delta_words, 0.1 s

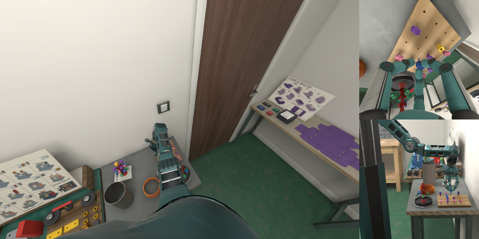R -111 794 429, 25 96 10, 80 -27 54, 16, tips 0 -20 152, 13 7 153, -13 8 153. Base. Head 20 47. Camera 880, 0 73 68, 100 0 0

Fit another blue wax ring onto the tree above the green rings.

R right 13 up 8 near 19 tipaway 1 cw 10 tipright 8 close 15t500500500i497498498m503497498 B500500500 E501501
